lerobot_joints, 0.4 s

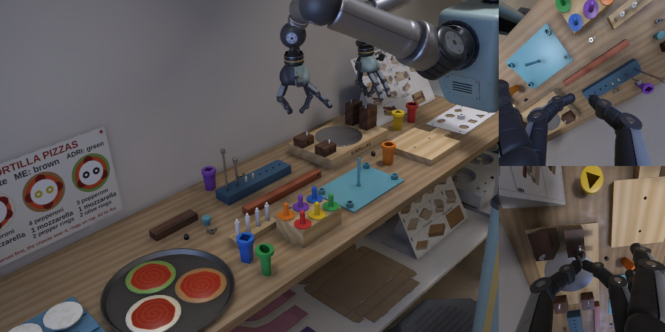R joints 106 20 -118 86 -71 19 -24, 563 -129 199, -8 -1 -100, -100 1 8, 0, tips 0 -9 144, 23 79 145, 0 6 146, -23 78 145. L joints 141 53 -141 113 -72 22 11, 478 352 309, 1 0 -100, 64 77 0, 20, tips 0 20 145, 23 -103 129, 0 -18 147, -23 -100 131. Torso joints 869. Base. Camera -627 1466 949, 68 -56 -47, -66 -74 -8
{"right_j1.pos": 105.6, "right_j2.pos": 20.1, "right_j3.pos": -118.2, "right_j4.pos": 86.4, "right_j5.pos": -70.6, "right_j6.pos": 19.5, "right_j7.pos": -24.5, "right_grip.pos": 0, "right_thumb_x.pos": 0.0, "right_thumb_y.pos": -9.1, "right_thumb_z.pos": 144.3, "right_index_x.pos": 23.0, "right_index_y.pos": 79.3, "right_index_z.pos": 144.9, "right_middle_x.pos": 0.0, "right_middle_y.pos": 6.0, "right_middle_z.pos": 146.2, "right_ring_x.pos": -23.0, "right_ring_y.pos": 77.9, "right_ring_z.pos": 145.3, "left_j1.pos": 140.7, "left_j2.pos": 52.9, "left_j3.pos": -141.1, "left_j4.pos": 113.4, "left_j5.pos": -71.6, "left_j6.pos": 22.4, "left_j7.pos": 11.3, "left_grip.pos": 16, "left_thumb_x.pos": 0.0, "left_thumb_y.pos": 19.6, "left_thumb_z.pos": 144.7, "left_index_x.pos": 23.0, "left_index_y.pos": -102.7, "left_index_z.pos": 128.9, "left_middle_x.pos": 0.0, "left_middle_y.pos": -18.0, "left_middle_z.pos": 146.8, "left_ring_x.pos": -23.0, "left_ring_y.pos": -100.3, "left_ring_z.pos": 131.2, "t1.pos": 869.2, "forward.pos": 0.0, "left.pos": 0.0, "turn_left.pos": 0.0}

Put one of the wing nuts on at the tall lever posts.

{"right_j1.pos": 104.0, "right_j2.pos": 17.5, "right_j3.pos": -117.6, "right_j4.pos": 84.5, "right_j5.pos": -70.1, "right_j6.pos": 19.1, "right_j7.pos": -23.7, "right_grip.pos": 0, "right_thumb_x.pos": 0.0, "right_thumb_y.pos": 4.2, "right_thumb_z.pos": 138.1, "right_index_x.pos": 23.0, "right_index_y.pos": 78.9, "right_index_z.pos": 145.1, "right_middle_x.pos": 0.0, "right_middle_y.pos": -14.4, "right_middle_z.pos": 134.7, "right_ring_x.pos": -23.0, "right_ring_y.pos": 77.7, "right_ring_z.pos": 145.4, "left_j1.pos": 140.7, "left_j2.pos": 52.9, "left_j3.pos": -141.1, "left_j4.pos": 113.5, "left_j5.pos": -71.6, "left_j6.pos": 22.4, "left_j7.pos": 11.3, "left_grip.pos": 16, "left_thumb_x.pos": 0.0, "left_thumb_y.pos": 19.5, "left_thumb_z.pos": 144.7, "left_index_x.pos": 23.0, "left_index_y.pos": -103.1, "left_index_z.pos": 129.5, "left_middle_x.pos": 0.0, "left_middle_y.pos": -18.3, "left_middle_z.pos": 147.1, "left_ring_x.pos": -23.0, "left_ring_y.pos": -103.9, "left_ring_z.pos": 127.6, "t1.pos": 869.1, "forward.pos": 0.0, "left.pos": 0.0, "turn_left.pos": 0.0}
